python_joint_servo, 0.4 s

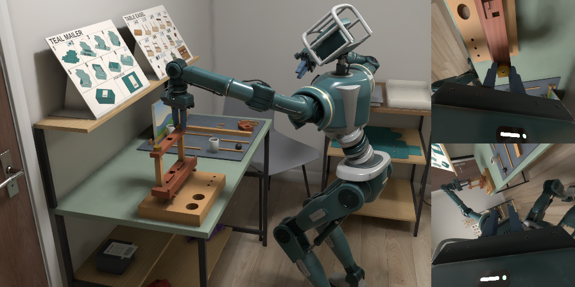R joints 86 82 -56 129 -34 65 49, 300 -156 279, 1 87 -50, 1 -50 -87, 24. L joints -9 113 16 65 -71 104 -111, 359 618 251, 1 -1 -100, 100 -5 1, 25. Torso joints 277. Base. Camera -709 1743 835, 58 -72 -39, -79 -62 -3
right.servo_j([1.499, 1.439, -0.983, 2.247, -0.588, 1.135, 0.859])
right.gripper.move(0.024)
left.servo_j([-0.152, 1.973, 0.278, 1.126, -1.240, 1.823, -1.933])
left.gripper.move(0.025)
torso.move(0.277)
base.move(0.000, 0.000, 0.000)

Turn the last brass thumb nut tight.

left.servo_j([-0.153, 1.974, 0.278, 1.126, -1.239, 1.823, -1.933])
left.gripper.move(0.037)
